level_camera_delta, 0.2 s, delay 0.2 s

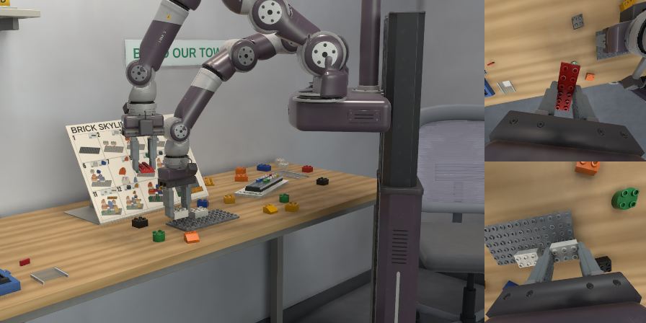R -180 437 1551, 0 100 0, -72 0 -69, 46. L -242 279 1403, 0 100 0, 93 0 36, 31. Base. Camera 1261, 0 19 98, 100 1 0

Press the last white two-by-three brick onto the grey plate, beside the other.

R500501502500500500490 L500500500500500500469 B500500500
